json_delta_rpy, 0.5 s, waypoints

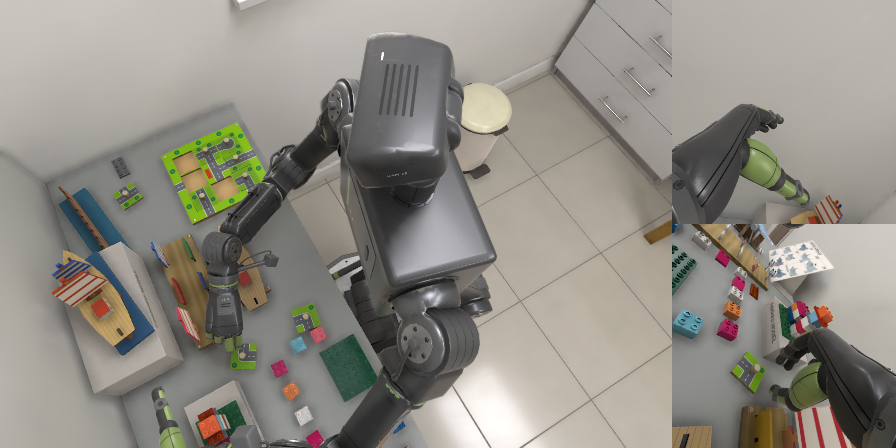R 402 68 93, 23 24 -94, 6 96 26, 29, tips 15 25 124, 24 69 126, 6 69 126, -10 40 66, -21 39 59. L 486 232 511, 59 -76 -28, -81 -53 -26, 96, tips 15 12 123, 21 -106 124, 4 -106 125, -13 -107 122, -28 -104 102. Base. Camera 217 274 1136, -10 -37 -93, -97 25 0

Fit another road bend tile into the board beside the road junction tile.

{"right": {"position": {"x": -2.7, "y": 34.4, "z": -41.0}, "rotation": {"roll": -0.8, "pitch": -2.0, "yaw": 4.6}, "thumb": {"thumb_x": 0.0, "thumb_y": 0.1, "thumb_z": 0.0}, "index": {"index_x": 0.0, "index_y": 0.7, "index_z": 0.0}, "middle": {"middle_x": 0.0, "middle_y": -0.1, "middle_z": 0.0}, "ring": {"ring_x": 0.0, "ring_y": -0.1, "ring_z": 0.0}, "little": {"little_x": -0.7, "little_y": 0.1, "little_z": -0.6}}, "left": {"rotation": {"roll": 0.0, "pitch": -0.1, "yaw": 0.0}}}
